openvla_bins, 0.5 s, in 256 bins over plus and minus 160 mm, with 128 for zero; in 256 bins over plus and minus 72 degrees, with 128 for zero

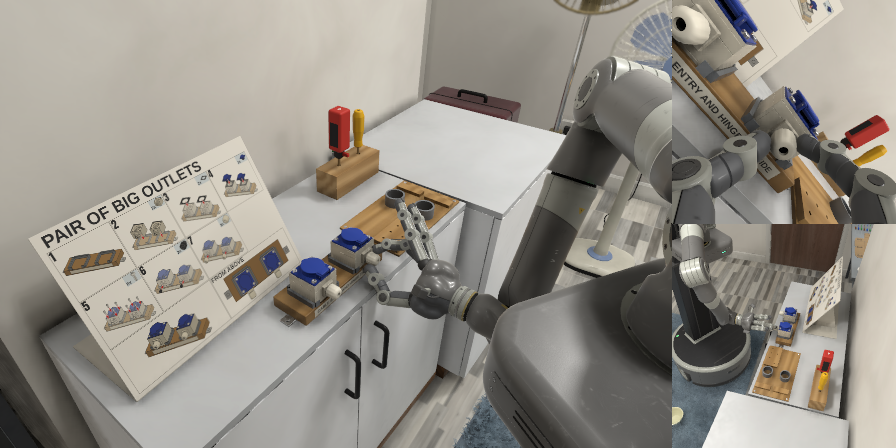R 85 75 962, -77 -36 52, 38 -92 -8, 22, tips 0 -24 176, 30 123 158, 0 21 178, -30 124 157. Base. Camera 674, -1 -81 -58

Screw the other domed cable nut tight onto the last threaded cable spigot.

128 129 129 64 102 179 8 128 130 127 128 124 131 128 123 127 128 125 130 128 128 128
